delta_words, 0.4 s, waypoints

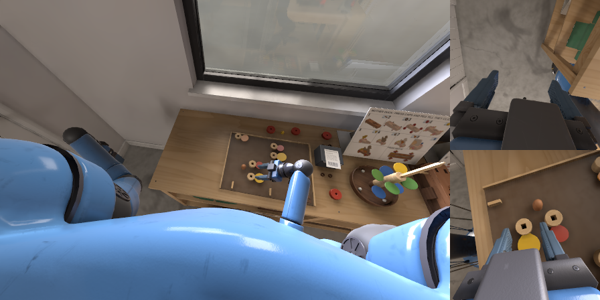R 184 755 276, -64 74 20, 30 0 95, 53. L -605 732 340, 0 100 0, 99 0 -15, 94. Base. Camera 1650, 0 88 48, 100 0 0

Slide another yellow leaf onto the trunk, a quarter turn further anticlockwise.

R left 34 down 28 away 3 ccw 6 L right 0 B500500500
